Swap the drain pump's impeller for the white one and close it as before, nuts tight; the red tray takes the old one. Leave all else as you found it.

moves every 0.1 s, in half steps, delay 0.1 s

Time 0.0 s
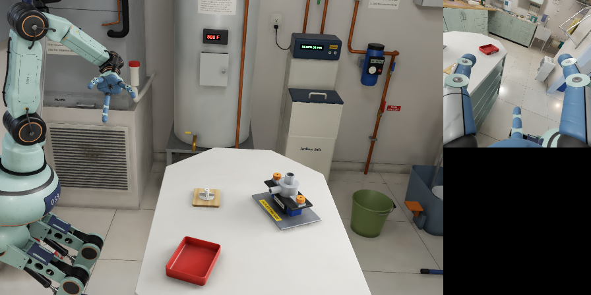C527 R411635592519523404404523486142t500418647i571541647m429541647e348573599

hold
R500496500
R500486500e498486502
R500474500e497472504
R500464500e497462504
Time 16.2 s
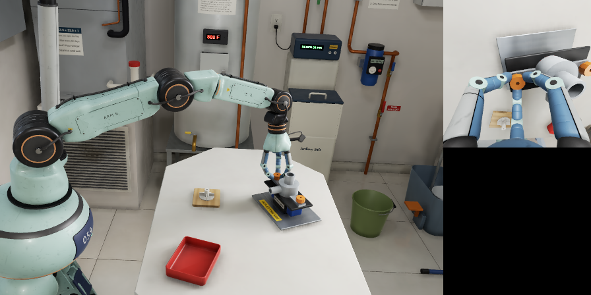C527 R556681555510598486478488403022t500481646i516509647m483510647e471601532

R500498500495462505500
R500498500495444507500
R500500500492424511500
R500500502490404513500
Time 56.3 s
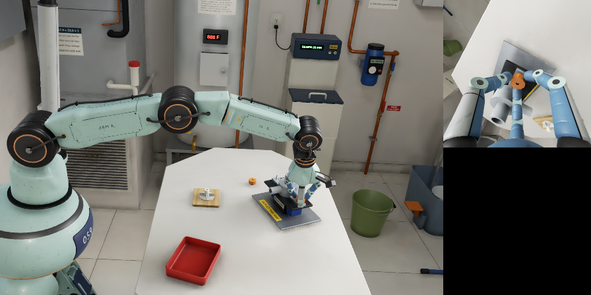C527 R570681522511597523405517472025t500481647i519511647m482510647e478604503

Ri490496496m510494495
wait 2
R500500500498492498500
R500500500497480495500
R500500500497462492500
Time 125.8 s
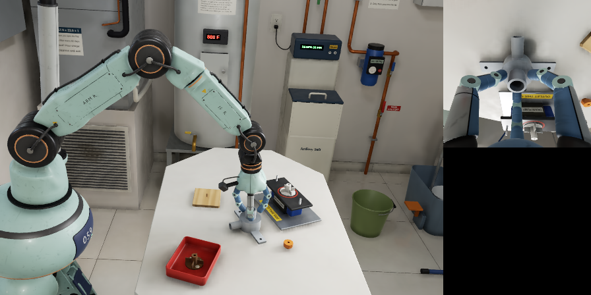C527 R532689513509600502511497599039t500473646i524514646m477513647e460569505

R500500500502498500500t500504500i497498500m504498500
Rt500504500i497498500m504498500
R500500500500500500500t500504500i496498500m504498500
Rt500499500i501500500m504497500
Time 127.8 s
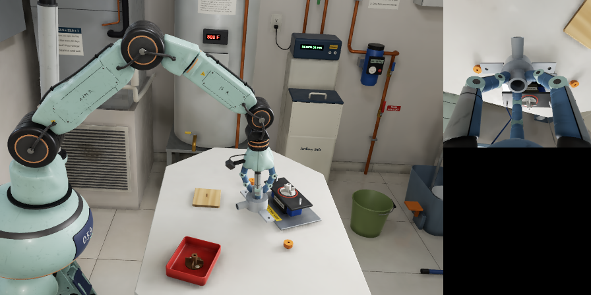C527 R538671517509600502510497599026t500479646i520511646m484509645e457564506

R568454558i483489491
R576472561
R574490559
R567502556
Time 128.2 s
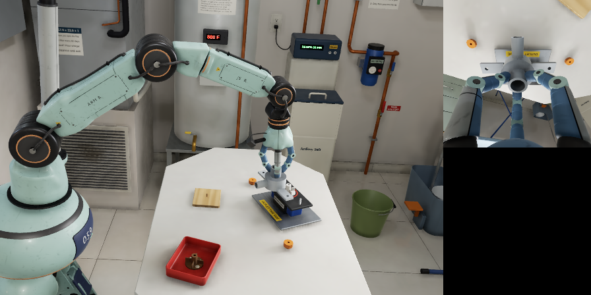C527 R552660530508600502510497599026t500479646i520511646m484509645e464576513

R545514537500502498500
R523518520
R511510508
hold
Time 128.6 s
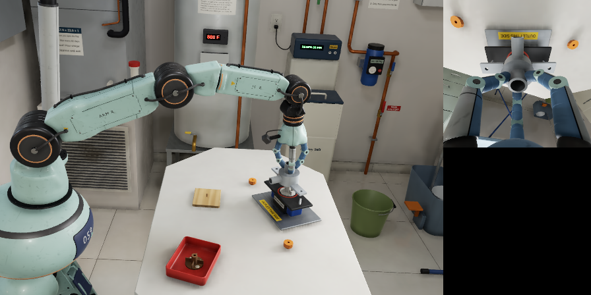C527 R563663538508600502511497599026t500479646i520511646m484509645e472593518

hold
hold
hold
hold
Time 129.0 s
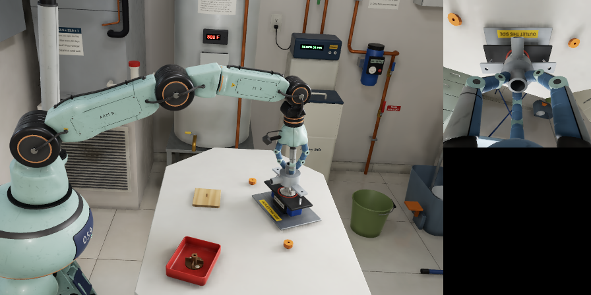C527 R563663538509600502511497599026t500479646i520511646m484509645e473594518

hold
R500506500498502500500
R502512500496504501500
R502514500
R500514500
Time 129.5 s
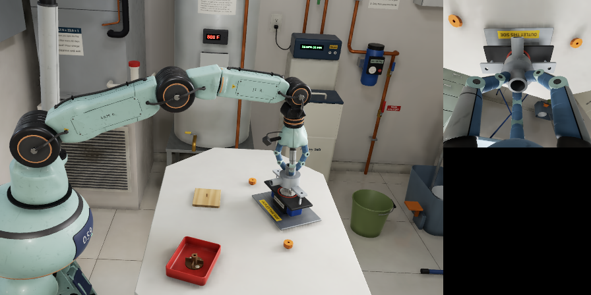C527 R563665538508600500513499599026t500479646i520511646m484509645e473596519

R500510500
R500510500
R500512500
R500514500
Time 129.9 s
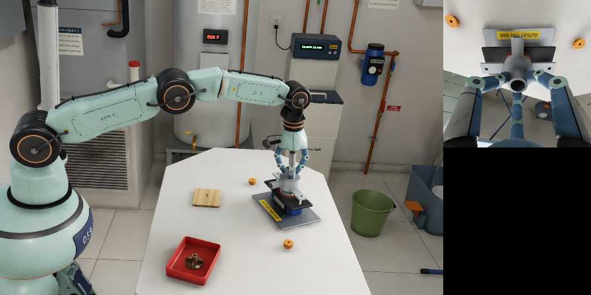C527 R563668538508600500513499599026t500479646i520511646m484509645e474597519

R500514500
R500514500
R500514500t501513494i483488491m514493494
R500514500
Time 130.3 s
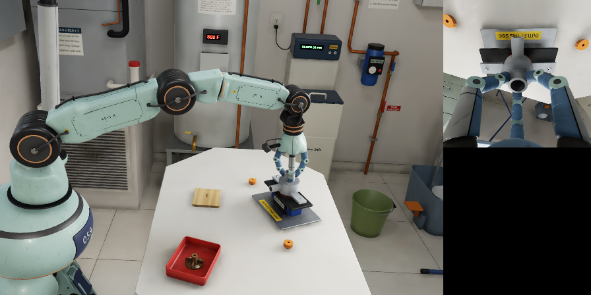C527 R563671538508600500513499599026t500479646i520511646m484509645e474597519

R500510500
R500508500
hold
hold
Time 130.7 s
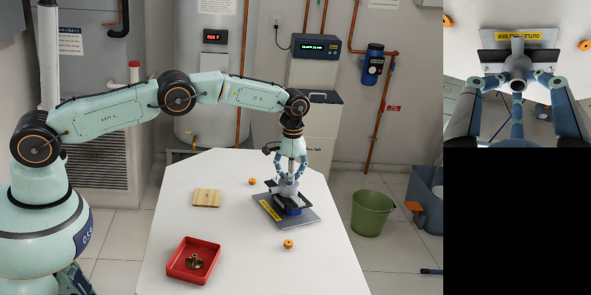C527 R563673538508600500513499599026t500479646i520511646m484510646e474598519

Rt501510496i487491494m510494495
R500498500t500503498i496497498m504498498
R500496500t500499500i501500500m499501500
R500492500t500497500i503502500m497502500
R500476500t500496500i504502500m496502500
R498460502500498498500
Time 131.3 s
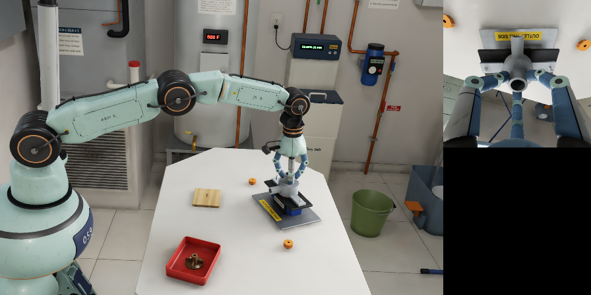C527 R563672538508600500513499599031t500476646i523513646m482511646e474598519

R493454509501492494500i500501500m495503500
R485454518502484488500t500499500i499500500
R473468531505472477500t500499500
R462482543507462467500
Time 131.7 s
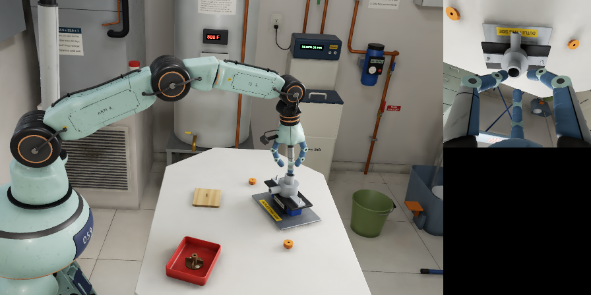C527 R561662543518598504500496600038t500473646i524513646m477514646e466581519

R453490548504456460500
R450496553500452460500t500499500
R449512561490448474500
R450532570479446491500i501501500
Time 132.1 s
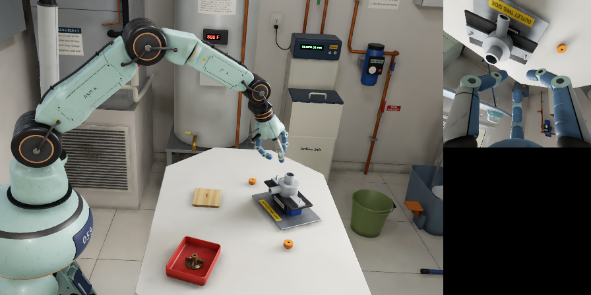C527 R552660553540591513468500595039t500472646i524513646m476514646e455565519

R456548566474448510500
R465556558472454528500
R470560554473458536500
R470560552477460535500
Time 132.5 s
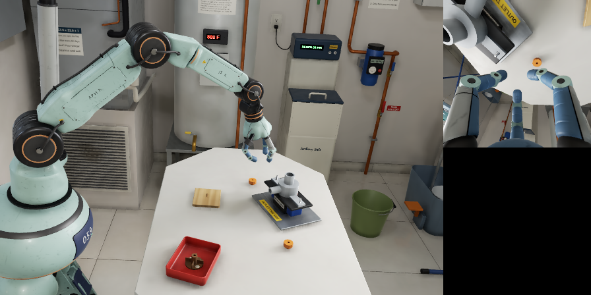C527 R543671567524597507434510575040t500472646i525514646m476514646e455569527

R476562541484466528500
R482566528489476521500
R492556515494488511500
R499542504
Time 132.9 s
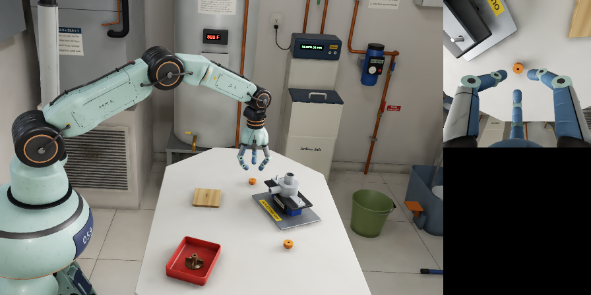C527 R537685575504600499418504557040t500472646i525514646m476514646e463587536

R500524500
hold
hold
hold
hold
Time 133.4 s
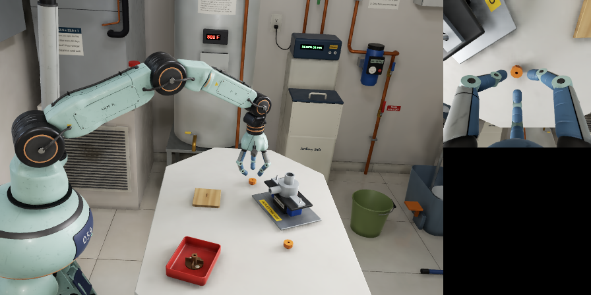C527 R537689575503600499418503557040t500472646i525514646m476514646e465591537

R502514500
R504530501
R504536501
R504534503498500500500
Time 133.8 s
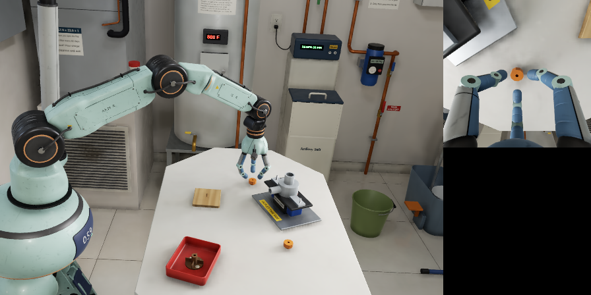C527 R538693575503600499418503557040t500472646i525514646m476514646e465593538

R502532500
R500524500
R500514500
hold
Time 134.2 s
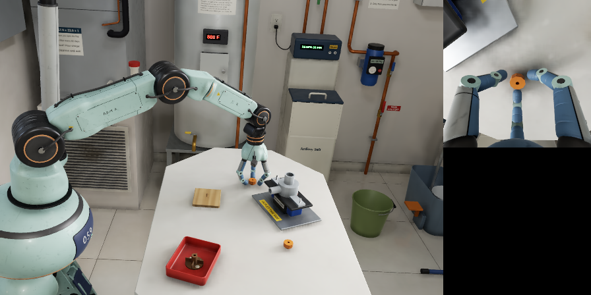C527 R538699575503600498418504557040t500472646i525514646m476514646e467598539

hold
hold
Rt500504500i497498500m504498500
hold
Rt500504500i497498500m504498500
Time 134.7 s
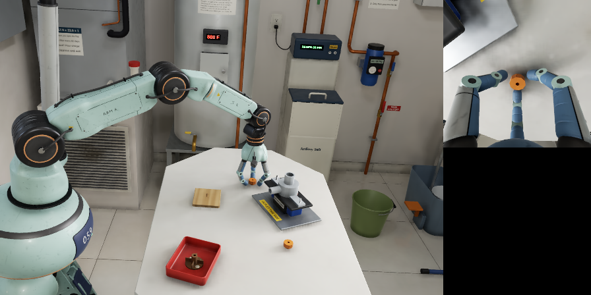C527 R538700575503600498418504557037t500474646i523513646m478513646e467598539

Rt500504500i497498500m504497500
Rt500504500i497498500
Rt500504500i497498500m504497500
Rt500504500i496498500m504498500
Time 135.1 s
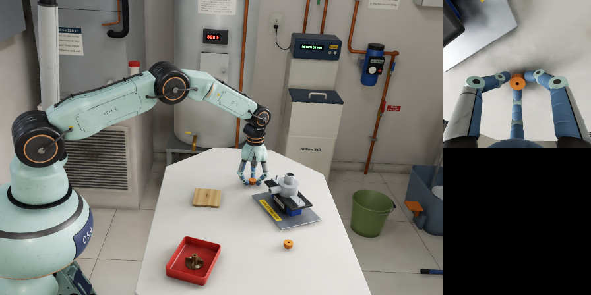C527 R538699575503600498418504557027t500479646i520511646m482510646e467598539

Rt500504500m504498500
Rt500501500i498499500m502499499
Rt500505498i493496497m508495496
Rt500509495i487493493m513492492
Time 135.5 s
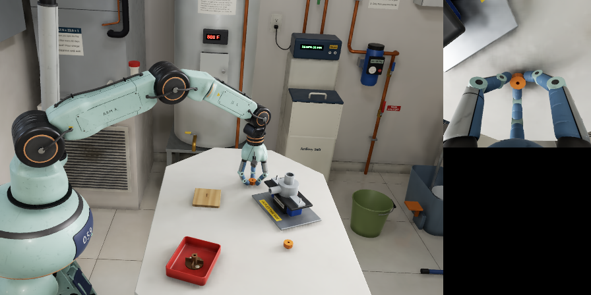C527 R538699575503600498418504557024t500481647i519511647m484510647e467598539

Rt500511495i485492492m514491492
Rt500510495
Rm513493493
hold
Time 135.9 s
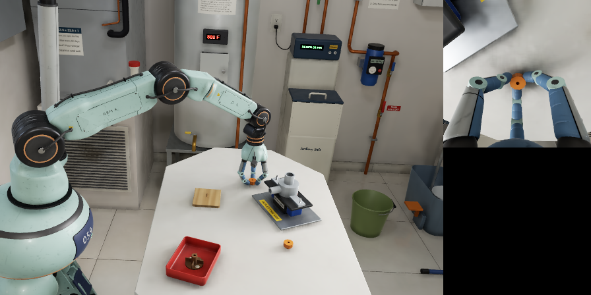C527 R538700575503600498418504557021t500482646i518510646m485508646e467598539

hold
R500480500
R503462496503498496500
R508454487506488485500
